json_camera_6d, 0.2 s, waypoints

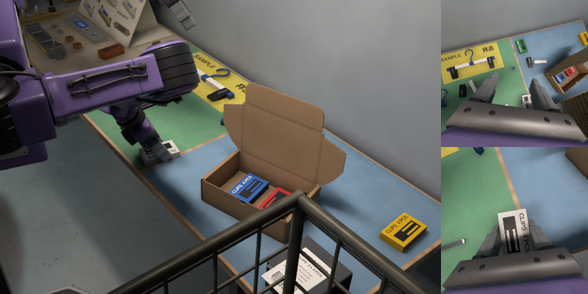R -154 5 1335, 44 56 70, 45 54 -71, 57. L -83 -320 1264, 52 63 58, 17 59 -79, 68. Base. Camera 1632, 1 -80 -60
{"right": {"position": [-0.154, 0.005, 1.335], "rotation": [0.777, -0.630, 0.012, 0.448, 0.539, -0.713], "gripper": 0.057}, "left": {"position": [-0.083, -0.320, 1.264], "rotation": [0.840, -0.504, -0.201, 0.169, 0.595, -0.786], "gripper": 0.068}, "base": [0.000, 0.000, 0.000]}

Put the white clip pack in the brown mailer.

{"right": {"position": [-0.154, -0.003, 1.330], "rotation": [0.776, -0.630, 0.013, 0.449, 0.538, -0.713], "gripper": 0.056}, "left": {"position": [-0.083, -0.320, 1.264], "rotation": [0.841, -0.500, -0.207, 0.160, 0.595, -0.787], "gripper": 0.068}, "base": [0.000, 0.000, 0.001]}
